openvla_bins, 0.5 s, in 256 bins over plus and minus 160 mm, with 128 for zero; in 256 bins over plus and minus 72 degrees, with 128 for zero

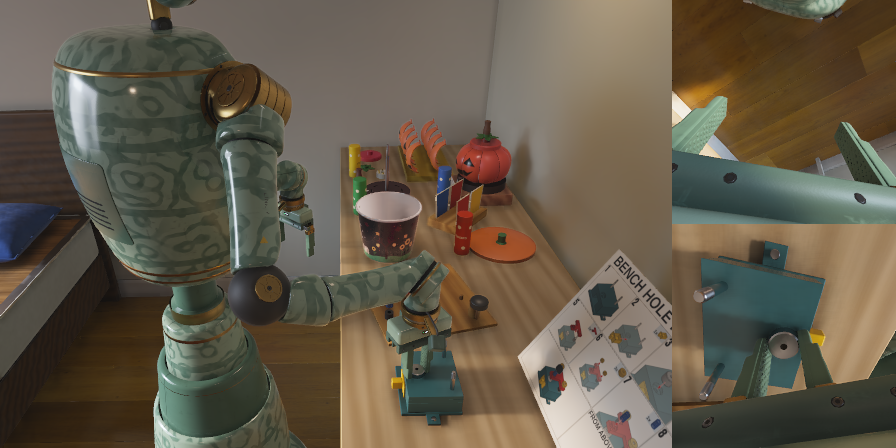R 153 274 981, 3 88 47, -91 22 -35, 29. L -114 58 1457, 3 88 48, -72 -31 62, 110. Base. Camera 773, -3 -88 -48

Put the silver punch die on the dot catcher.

128 126 127 128 128 128 101 128 128 128 128 128 128 255 128 128 128
